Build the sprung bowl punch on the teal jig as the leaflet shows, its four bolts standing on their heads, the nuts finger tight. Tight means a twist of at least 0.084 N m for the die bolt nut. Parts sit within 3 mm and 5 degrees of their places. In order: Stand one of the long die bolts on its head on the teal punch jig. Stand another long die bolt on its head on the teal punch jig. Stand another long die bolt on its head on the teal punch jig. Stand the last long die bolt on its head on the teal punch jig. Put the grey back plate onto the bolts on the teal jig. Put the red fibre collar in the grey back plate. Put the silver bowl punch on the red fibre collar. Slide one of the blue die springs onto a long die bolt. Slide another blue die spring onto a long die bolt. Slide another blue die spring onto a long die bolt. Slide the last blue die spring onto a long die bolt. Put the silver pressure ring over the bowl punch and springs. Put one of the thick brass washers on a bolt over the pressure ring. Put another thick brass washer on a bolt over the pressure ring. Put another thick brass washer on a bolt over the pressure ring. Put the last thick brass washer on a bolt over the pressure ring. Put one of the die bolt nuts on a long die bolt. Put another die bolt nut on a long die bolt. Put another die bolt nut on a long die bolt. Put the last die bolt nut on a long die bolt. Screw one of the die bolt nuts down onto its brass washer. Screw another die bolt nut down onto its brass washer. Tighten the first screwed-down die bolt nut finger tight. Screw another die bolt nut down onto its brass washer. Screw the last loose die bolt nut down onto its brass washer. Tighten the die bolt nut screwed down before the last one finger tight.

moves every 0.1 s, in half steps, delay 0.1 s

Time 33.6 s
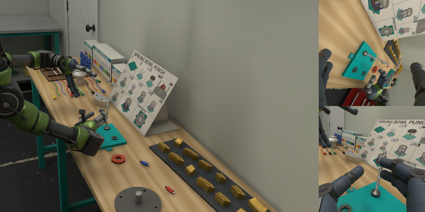C526 R446664560514495599593466485026t500478645i512521647m488521646e394609469 L426653605573561470559421483126t500575645i512426647m488426647e329609556

R480468501496460440500
R480470503496460440500
R482472503498458440500
R485476505498456440500
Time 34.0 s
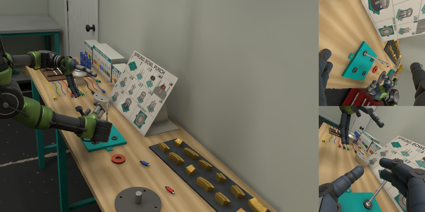C526 R442659560489498599576436507026t500478645i512521646m488521646e395609469 L426653605573561470559421483126t500575645i512426647m488426647e329609556

R487478506500456441500
R489478508500456441500
R489480508500456443500
R489480508500456441500
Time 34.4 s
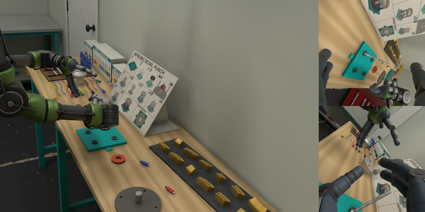C526 R439656562465506593545414523026t500478645i512521647m488521646e397608472 L426653605573561470559421483126t500575645i512426647m488426647e329609556

R490482510500456443500
R490484510501456445500
R493490507502470463500
R496494503501484480500
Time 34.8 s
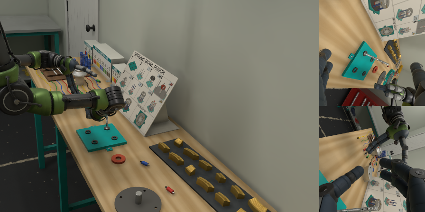C526 R437654563446521581508405530026t500478645i512521647m488521646e399608474 L426653605573561470559421483126t500575645i512426647m488426647e329609556

hold
hold
hold
hold
